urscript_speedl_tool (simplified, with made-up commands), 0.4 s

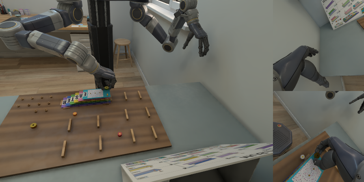R -121 438 576, 0 100 0, 83 0 56, 19, tips 15 30 124, 24 64 125, 6 64 125, -10 40 66, -21 39 60. L 332 279 746, 3 100 -3, -56 4 83, 96, tips 15 12 123, 21 -106 124, 4 -106 125, -13 -107 122, -28 -104 102. Base. Camera 1311, 5 62 79, 100 -8 0

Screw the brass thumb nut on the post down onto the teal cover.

right: speedl(in_tool([0.000, 0.000, 0.001, 0.00, -0.01, 0.51]), a=5)
right: rq_move(216)
right: set_thumb([0.000, 0.007, 0.000])
right: set_index([0.000, 0.001, 0.000])
right: set_middle([0.000, 0.008, 0.002])
right: set_ring([0.000, 0.000, 0.000])
right: set_little([0.000, 0.000, 0.000])
left: speedl(in_tool([0.000, 0.001, 0.000, 0.00, 0.00, 0.00]), a=5)
left: rq_move(0)
left: set_thumb([0.000, 0.000, 0.000])
left: set_index([0.000, 0.000, 0.000])
left: set_middle([0.000, 0.000, 0.000])
left: set_ring([0.000, 0.000, 0.000])
left: set_little([0.000, 0.000, 0.000])
set_base([0.000, 0.000, 0.000])
